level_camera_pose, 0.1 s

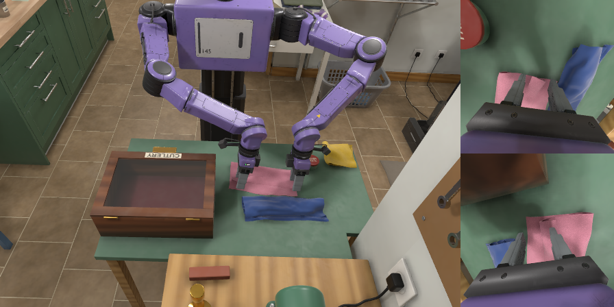R 72 907 710, -14 97 -20, -1 21 98, 49. L 269 908 707, 0 98 -21, 0 -21 -98, 47. Base. Camera 931, 3 73 68, 100 -4 0
R518727428486597480499521598049 L567727427500598479500479402047 B500500500

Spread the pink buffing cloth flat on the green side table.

R518726428488597481500519598043
